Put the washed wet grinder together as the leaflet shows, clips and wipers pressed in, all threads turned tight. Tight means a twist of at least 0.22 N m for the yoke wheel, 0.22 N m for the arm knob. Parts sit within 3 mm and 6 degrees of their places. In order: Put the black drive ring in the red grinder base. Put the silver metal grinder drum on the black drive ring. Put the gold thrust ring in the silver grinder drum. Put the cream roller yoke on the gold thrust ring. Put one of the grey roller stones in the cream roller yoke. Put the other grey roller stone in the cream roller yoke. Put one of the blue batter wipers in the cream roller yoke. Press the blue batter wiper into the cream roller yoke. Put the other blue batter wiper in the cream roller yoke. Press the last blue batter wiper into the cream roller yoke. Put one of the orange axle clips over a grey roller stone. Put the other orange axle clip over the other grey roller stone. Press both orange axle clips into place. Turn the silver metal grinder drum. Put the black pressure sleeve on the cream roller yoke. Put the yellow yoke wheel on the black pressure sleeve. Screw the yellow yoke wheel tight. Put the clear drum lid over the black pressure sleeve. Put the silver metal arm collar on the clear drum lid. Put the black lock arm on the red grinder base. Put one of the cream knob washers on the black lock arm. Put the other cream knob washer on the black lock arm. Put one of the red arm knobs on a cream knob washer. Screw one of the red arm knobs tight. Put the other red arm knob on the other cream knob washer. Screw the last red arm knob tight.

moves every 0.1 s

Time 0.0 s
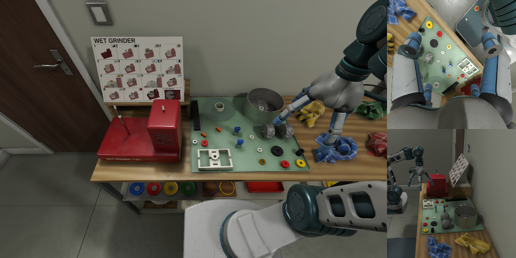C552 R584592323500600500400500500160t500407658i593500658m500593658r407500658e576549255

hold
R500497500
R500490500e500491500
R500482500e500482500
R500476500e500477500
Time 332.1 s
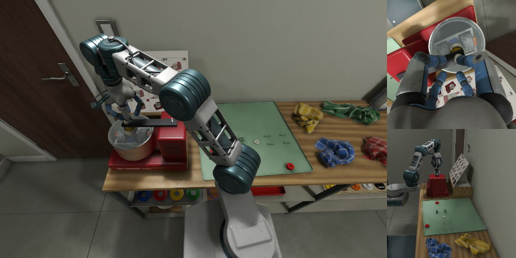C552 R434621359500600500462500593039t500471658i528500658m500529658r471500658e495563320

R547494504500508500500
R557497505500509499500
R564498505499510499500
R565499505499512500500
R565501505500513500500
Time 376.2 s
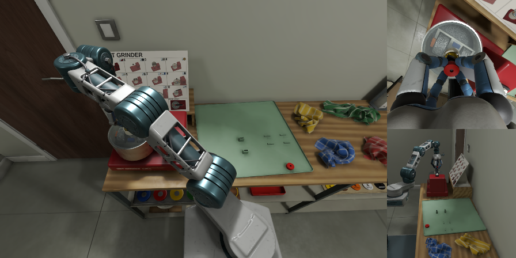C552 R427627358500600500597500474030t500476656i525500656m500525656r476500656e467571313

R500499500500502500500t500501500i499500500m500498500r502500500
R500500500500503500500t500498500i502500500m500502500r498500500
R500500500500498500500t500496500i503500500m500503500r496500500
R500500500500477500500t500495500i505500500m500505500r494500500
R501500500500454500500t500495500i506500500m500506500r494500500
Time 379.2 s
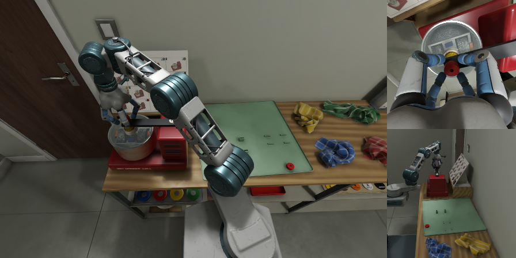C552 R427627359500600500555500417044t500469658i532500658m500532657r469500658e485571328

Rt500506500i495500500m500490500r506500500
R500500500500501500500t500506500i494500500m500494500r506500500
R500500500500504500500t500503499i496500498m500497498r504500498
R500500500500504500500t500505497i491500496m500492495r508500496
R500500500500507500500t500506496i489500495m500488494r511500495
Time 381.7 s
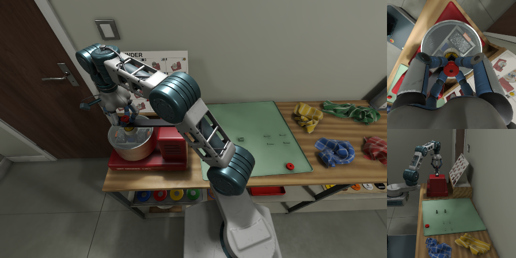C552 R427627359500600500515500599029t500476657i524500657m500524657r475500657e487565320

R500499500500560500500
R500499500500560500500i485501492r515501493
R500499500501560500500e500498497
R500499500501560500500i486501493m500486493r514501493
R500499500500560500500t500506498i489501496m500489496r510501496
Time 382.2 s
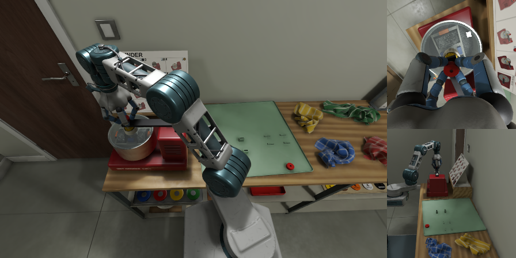C552 R427628359500600500594500534030t500476656i524500657m500524657r475500657e486564318

R500499500500560500500i488501495m500488495r512501495
R500499500500543500500t500508497i486501494m500486494r514501494
R500500500500521500500t500509496i484501493m500484493r516501493
Ri484501493r516501493
Ri484501493r516501493
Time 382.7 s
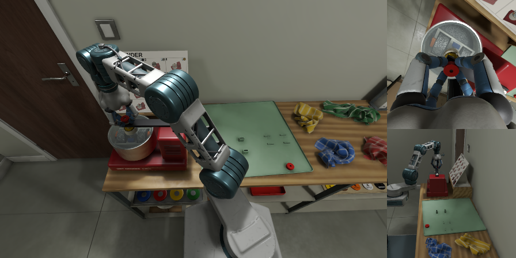C552 R427628359500600500597500475030t500475657i524500657m500525657r475500657e486563318

Ri485501493r516501493
Rt500506498i490501496m500490496r510501496
Rt500501499i498500499m500498499r502500499
Rt500498500i502500500m500502500r498500500
Rt500496500i504500500m500503500r497500500
Rt500494500i507500500m500507500r494500500
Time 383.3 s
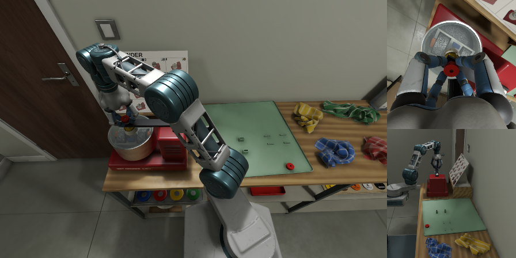C552 R427628359500600500597500475035t500473657i527500657m500527658r472500657e486563318

Rt500492501i509500500m500509500r492500500
Rm500507500r494500500
Ri503500500m500503500
R501497500t500499500i501500500
R501490499
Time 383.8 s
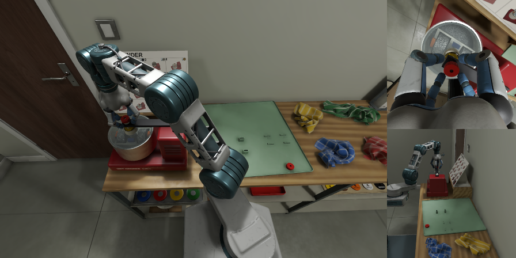C552 R427627359500600500597499474051t500465658i535500657m500535658r465500657e486563318

R502482499t500509500i492500500m500491500r508500500
R505477500t500512500i489500500m500488500r512500500
R509476500500501500500t500512500i489500500m500487500r512500500
R516481500500502500500t500511500i488500500m500487500r512500500e508489490
R525489500500504500500t500506500i493500500m500494500r505500500
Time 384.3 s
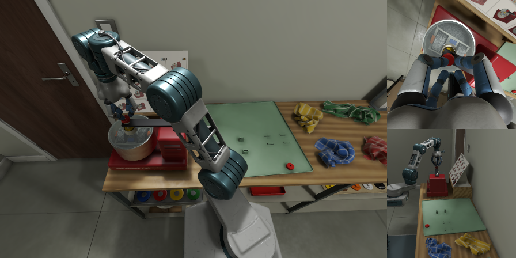C552 R431617359500600500596500473023t500479658i522500657m500521658r478500658e488560315

R537495499500505500500t500505500i495500500m500495500r505500500
R549499501500507500500t500502499i498500499m500497499r503500499
R558502500500509500500t500505497i493500497m500492496r508500496
R562503498500510500500t500501500i498500500m500499500r502500500
R564504498499511499500t500499501
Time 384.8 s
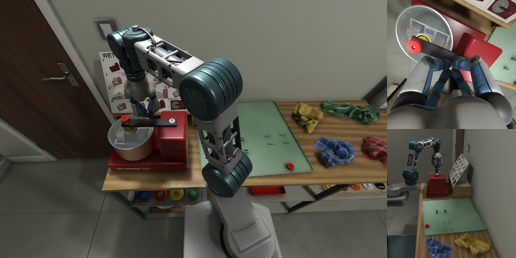C552 R456617358499600501592501460008t500486656i515500656m500513656r486500656e509551308

R565504498499511499500
R564507497499512499500e545494483
R563510496500513500500
R562515497500513500500
R557518497499513499500
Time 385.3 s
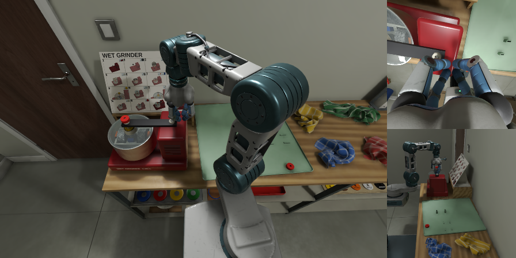C552 R489622356499600501581501441012t500484657i516500657m500516658r484500657e531548298

R549518496499511499500
R541515496500508499500
R532512497500503499500
R526510498500495499500
R528511498501484499500
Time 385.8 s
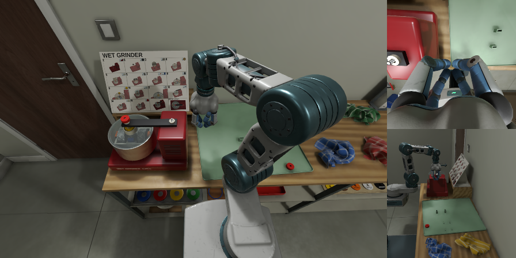C552 R509629355500600500575500434012t500484657i516500657m500516658r484500657e541548291

R536514496501474499500
R546517495501465498500e528501491
R553521494501458497500e532501491
R557523493500454497500e531500489
R559523492500454497500
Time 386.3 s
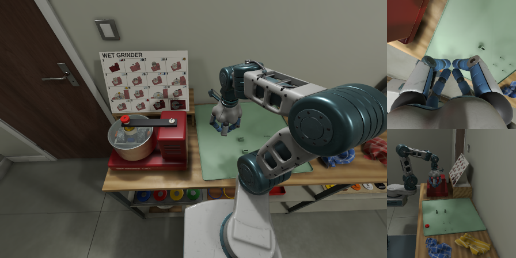C552 R533639352503600503600497492012t500484657i516500657m500516658r484500657e554548287

R559523492500454497500
R559523491500453496500
R559523490499453496500e524498494
R559523490499453496500e529498498
R560523490499453495500e530499499
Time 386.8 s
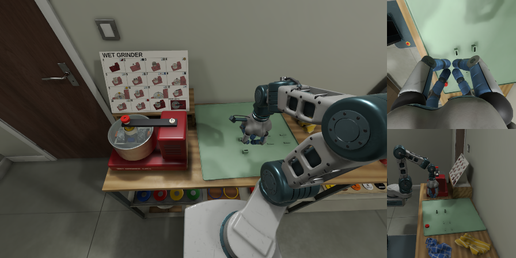C552 R565651347506600505572493569012t500484657i516500657m500516658r484500657e567548283

R560523489499453495500e526500499
R559523488499453495500e521502501
R559523488498453495500e519503503
R559523488498452494500e521505505
R558523488498452493500e523507506
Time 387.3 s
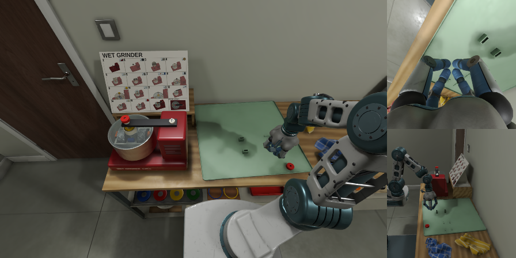C552 R595664341509599508495492600012t500484657i516500657m500516658r484500657e579549284

R554521488498455493500
R548519489498460494500
R539515491498468495500
R530511493498477496500
R521507496499488497500
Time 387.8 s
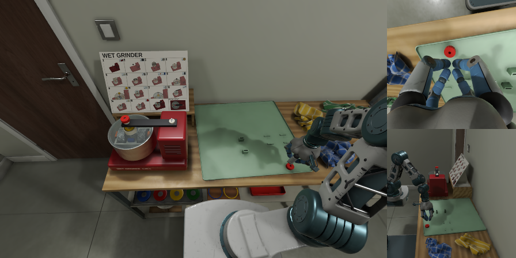C552 R618673335511599511435499576012t500484657i516500657m500516658r484500657e590554287

R514505497500496499500
R507503498
R503501500
hold
R500500500
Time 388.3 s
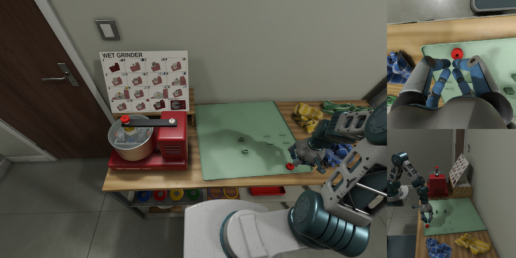C552 R622675335511599511432500573012t500484657i516500657m500516658r484500657e593555287

hold
hold
hold
R500507501
R500515502
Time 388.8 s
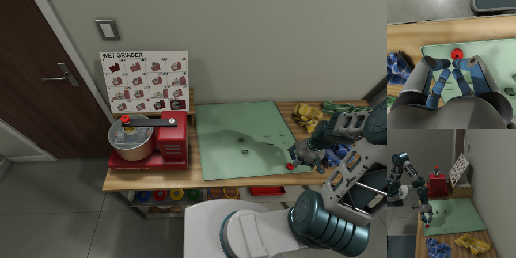C552 R622677335511599511432500573012t500484657i516500657m500516658r484500657e593555288

R500519502
R500519502
R500515501
R500510502
R499505506
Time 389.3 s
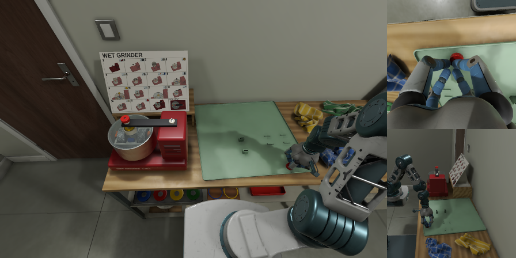C552 R622684336511599511432500574012t500484657i515500657m500516658r484500657e596559295

R499502511
R499501514i502500501
R499501512i503500502
R499501507
R499501503
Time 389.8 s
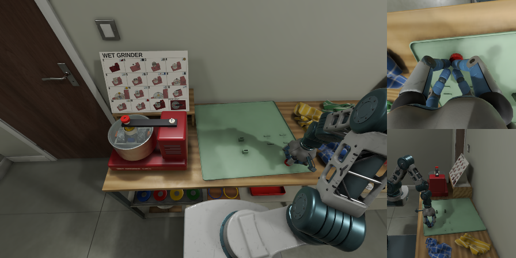C552 R622684341511599511432500573012t500484657i514500656m500516658r484500657e596560298

Ri504500502
Ri504500503
Ri505500503
hold
R500500500i506500503
R500497500
R500493500
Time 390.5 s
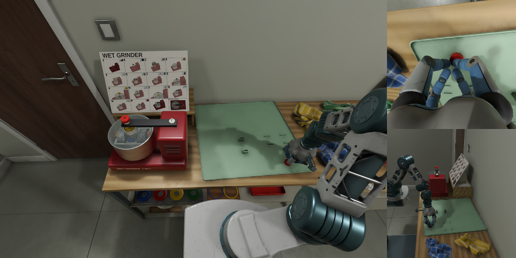C552 R622683341511599511432500573012t500484657i518500659m500516658r484500657e595560298

R500489500
R500490499499497500500t500488500i510500499m500512500r488500500
R498495498498492501500t500480500i517500498m500520500r480500500
R498498498496485502500i514500498r483500500
R497498497494478502500
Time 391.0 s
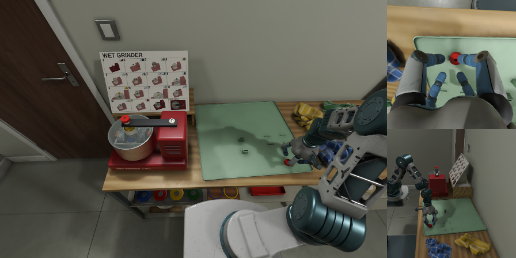C552 R621680340508599508422501562049t500466657i534500658m500533658r467500658e595558296

R497498497493474503500
R497498497493474504500
R498499498494478504500
R497499498496484503500
R497499499498491502500
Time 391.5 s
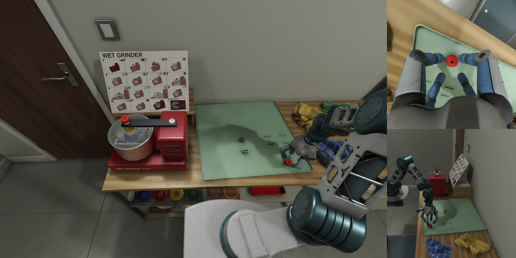C552 R619679338501600500404501528052t500464657i535500657m500535658r465500658e596559297

R499499499500496501500
R500500499500498500500
hold
hold
hold
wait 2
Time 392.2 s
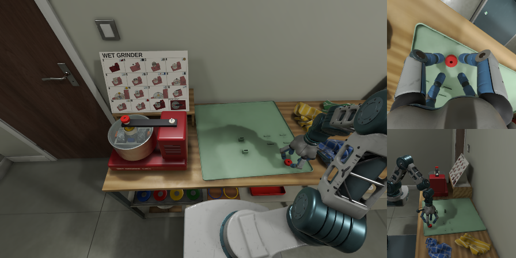C552 R619679338501600500403500525052t500464657i535500657m500535658r465500658e597559296

R500507501
R500515501
R500519501
R500518501
R500514500
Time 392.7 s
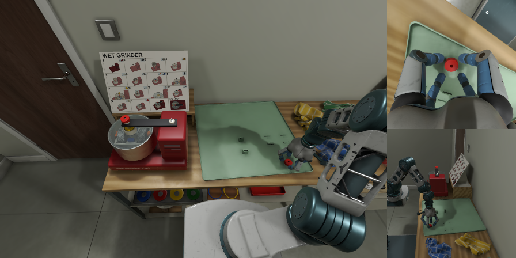C552 R619686339500600500403500525052t500464657i535500657m500535658r465500658e599563301

R500511500t500506500i494500500m500494500r506500500
R500506500t500512500i488500500m500488500r512500500
R500503500t500512500i488500500m500488500r512500500
R500501500500500500500t500506498i490500497m500490497r510500497
Rt500513494i479500490m500479490r521500490
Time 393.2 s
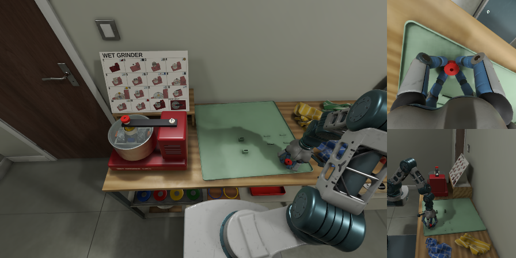C552 R619689339500600500403500525032t500475658i526500658m500526658r474500658e600564303

Rt500512494i481500491m500481491r519500491
Rt500515492i476500487m500476487r524500487
Rt500518491i471500484m500471484r529500484
Rt500519490i470500482m500469482r530500482
Rt500520490i468500481m500468481r532500481
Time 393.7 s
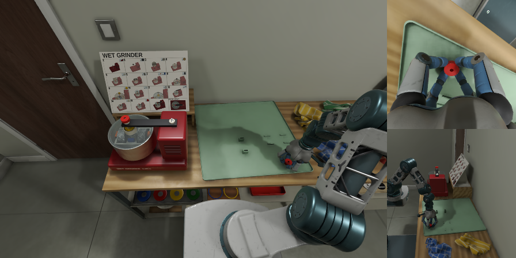C552 R619689339500600500403500525029t500476656i524500657m500524657r476500657e600564303

Ri468500480m500467480r532500480
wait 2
R498493500500499500500e497498493
R495485501500498500500
R489478502500496500500
R481476504500494500500
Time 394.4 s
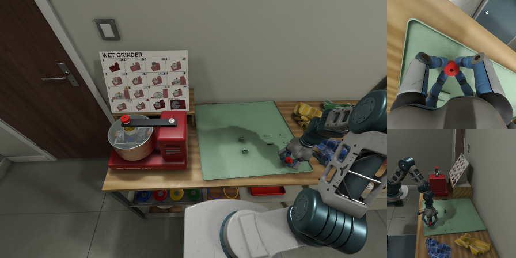C552 R617683339500600500403500522029t500476656i524500656m500524657r476500657e597562299

R469476507500489500500
R459476509500485500500
R449475510499482500500
R444474510499480501500
R442474510499479501500
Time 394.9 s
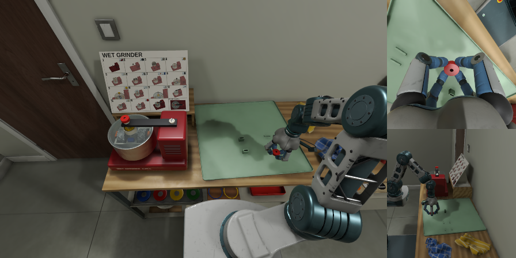C552 R595670344501600500400501495029t500476656i524500656m500524657r476500657e584554294

R443474510500478500500
R442474510500477500500
R442473509499477501500
R442473509499476501500
R442474508500476501500
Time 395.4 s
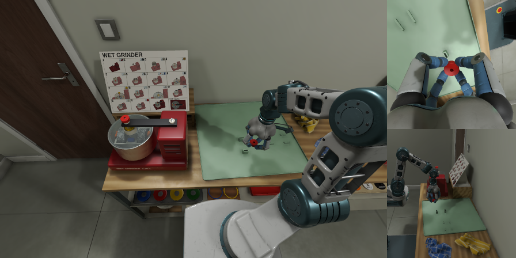C552 R565656349500600500411501455029t500476656i524500656m500524657r476500657e573550290

R442474507500476500500
R442474507499476500500
R442474507499476500500
R441474506500476501500
R442474504500476501500
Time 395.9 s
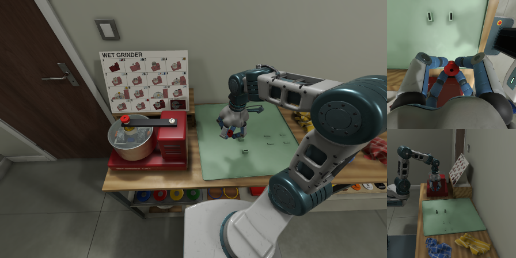C552 R535642352500600501438501422029t500476656i524500656m500524657r476500657e565549293

R442474504499476500500
R442474504499477500500
R441474504500478500500
R442473502500480501500
R442474502500482501500
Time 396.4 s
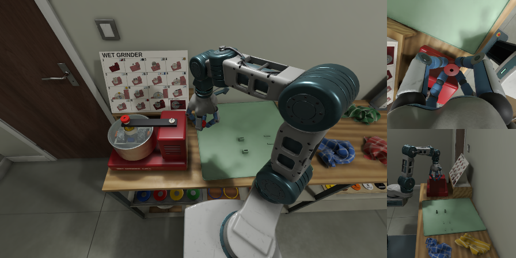C552 R504628354500600500474500403029t500476656i524500656m500524657r476500657e551550302

R443477502500485500500
R444481501500487500500e464509519
R450488501500489500500
R459495501500491500500
R470500501500494501500
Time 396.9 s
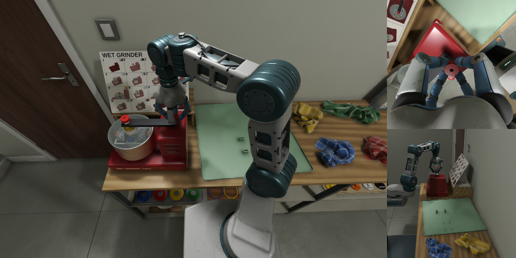C552 R477620355501600500497500400029t500476656i524500656m500524657r476500657e533553310

R480502500500496501500
R491501500
hold
R499500500
hold
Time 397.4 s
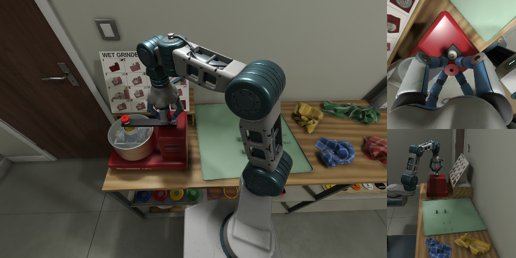C552 R472620355500600500501500400029t500476656i524500656m500524657r476500657e530554312

hold
R500500500500499500500
hold
hold
R504501503
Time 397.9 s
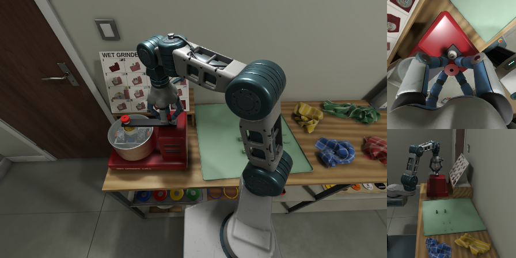C552 R472620355500600500502500400029t500476656i524500656m500524657r476500657e530554312

R508501507
R510502509
R509503508
R505505505
R502507502t500519491i467500480m500466479r533500480
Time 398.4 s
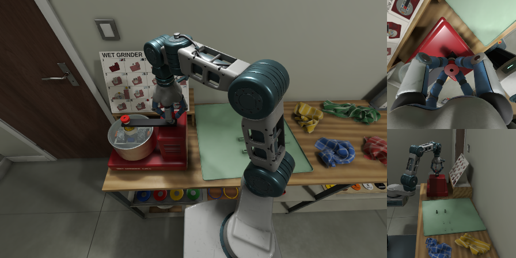C552 R475622358500600500502500400029t500476656i524500656m500524657r476500657e531554313

R500509500
R500508499
R500505500
hold
hold
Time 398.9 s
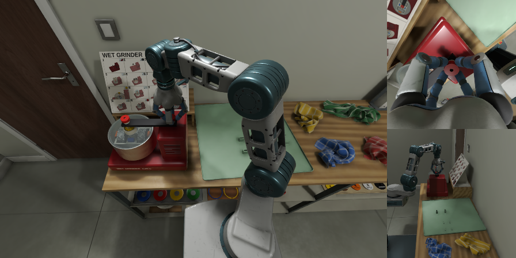C552 R475625358500600500502500400029t500476656i524500657m500524657r476500657e531555313

R500501500500524500500t500515493i472500484m500471483r528500484
R500501500500548500500t500513494i475500487m500475486r524500487
R500501500500558500500t500511496i478500489m500477488r522500489
R500501500500559500500t500510496i480500490m500479489r520500490
R500501500500560500500t500509496i481499490m500480490r519499490
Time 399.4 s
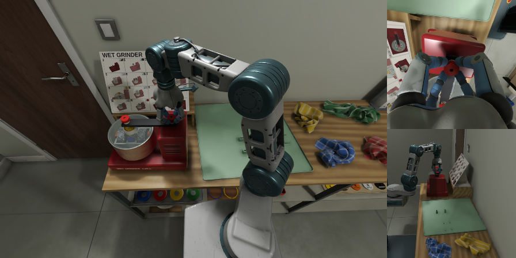C552 R475625358500600500433500426030t500476657i524500657m500524657r476500657e531554313

R500501500500560499500i482499491m500481491r518499491
R500501500500559500500t500509497i483499492m500482492r517499492e499502502
R500501500500559500500t500508497i483499492m500483492r517499492
R500501500500559500500i483499492r516499492
R500501500500559500500i484499493
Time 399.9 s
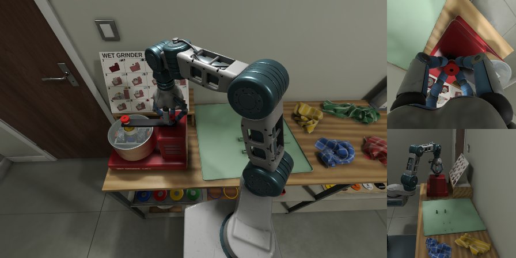C552 R475625358500600500403500523030t500475657i524500657m500524657r476500657e531554313

R500501500500559500500
R500501500500559500500i484499493m500484492r516499493
R500501500500559500500i484499493r516499493
R500501500500559501500i484499493r516499493
R500501500500559501500i484499493r516499493
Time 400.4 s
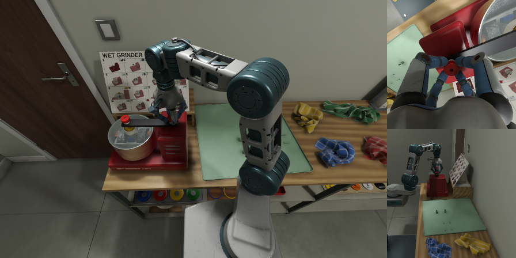C552 R475625358500600500473500596030t500475657i524500657m500524657r476500657e530553312

R500501500500559500500
R500501500500559500500
R500501500500559500500
R500501500500559500500e500501501
R500501500500559500500
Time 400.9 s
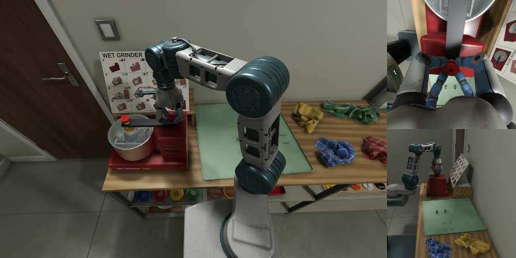C552 R476625358501600500572500570030t500475657i524500657m500525657r476500657e530552312

R500501500500559501500i484499493r516499493
R500501500500560500500i484499493r516499493
R500501500500560500500i484499493r516499493
R500501500500555500500i484499493r516499493
R500501500500535500500i484499493r516499493
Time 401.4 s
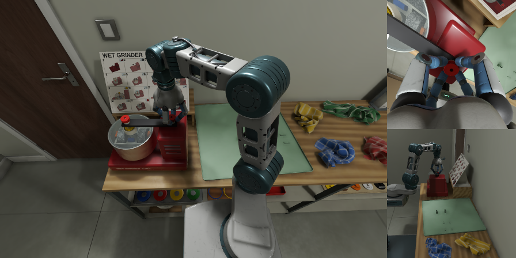C552 R475625358500600500596500473030t500475657i525500657m500524657r476500657e530551311

R500501500500514500500i484499493r516499493
Ri484499493r516499493
Ri484498493r516498493
Ri484498493r516498493
Rt500504499i492499497m500492497r508499497
R500501500500501500500t500499500i499500500m500499500r499500500
R500501500500502500500t500498500i502500500m500502500r498500500
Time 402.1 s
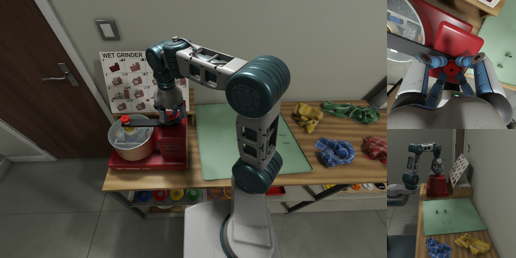C552 R475625358500600500592500460032t500475657i525500657m500525657r475500657e529551311

R500502500500502499500t500496500i504500500m500504500r496500500
R500501500500489499500t500494500i506500500m500506500r494500500
R500500500500464500500t500494500i506500500m500506500r494500500
R500499500500446501500
R500500500500440500500
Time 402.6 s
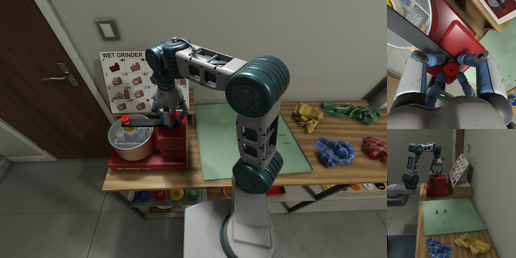C552 R475626358500600500600500501046t500467657i532500657m500532657r468500657e529551311

R500500500500439500500
R500500500500439500500
R500500500500439500500e503504503
R500500500500439500500
R500500500500439500500
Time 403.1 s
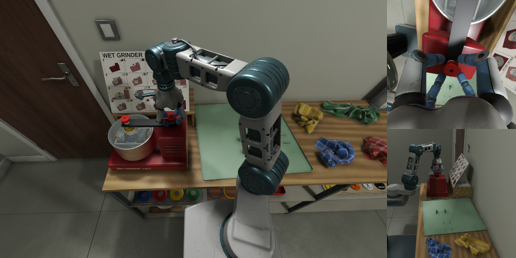C552 R475626358500600500545500589047t500467657i533500657m500533657r467500657e530553312

R500500500500439500500
R500500500500439500500
R501500501500440500500
R500500500500440500500
R500500500500439499500
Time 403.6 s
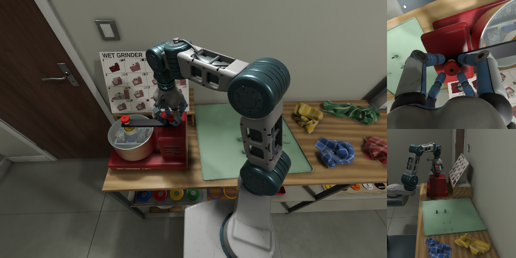C552 R475626358500600500441500581047t500467657i533500657m500533657r467500657e531553312

R500500500500439499500
R500500500500439500500
R500500500500439500500
R500500500500440500500
R500500500500440500500
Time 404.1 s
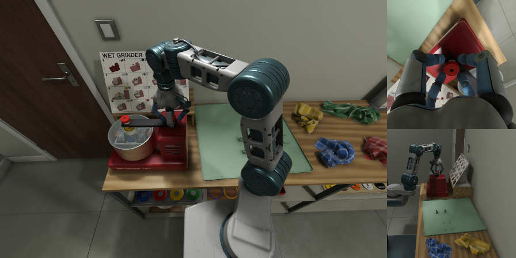C552 R475626358500600500401500484047t500467657i533500657m500533657r467500657e531554313

R500500500500439500500e502504501
R500500500500439500500
R500500499500439500500
R500500500501439500500
R500500500501439500500
